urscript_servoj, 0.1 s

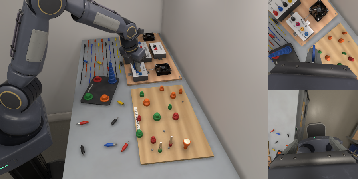R joints -61 23 -9 87 -9 87 54, 304 54 324, 0 0 -100, 0 -100 0, 110. L joints 59 11 -42 95 8 41 14, 4 681 144, -12 26 -96, 91 42 1, 6. Torso joints 533. Base. Camera 711 337 671, -70 32 -64, 44 90 -3
servoj([-1.0704, 0.3959, -0.1531, 1.5222, -0.1496, 1.5118, 0.9512]) # right
rq_move(0) # right
servoj([1.0273, 0.1910, -0.7374, 1.6605, 0.1479, 0.7152, 0.2358]) # left
rq_move(242) # left
set_torso([0.533])
set_base([0.000, 0.000, 0.0000])

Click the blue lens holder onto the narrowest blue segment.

servoj([-1.0706, 0.3956, -0.1531, 1.5225, -0.1497, 1.5110, 0.9514]) # right
servoj([1.0923, 0.0841, -0.7682, 1.7406, 0.1478, 0.7233, 0.1123]) # left
rq_move(254) # left
set_base([0.000, 0.000, 0.0003])
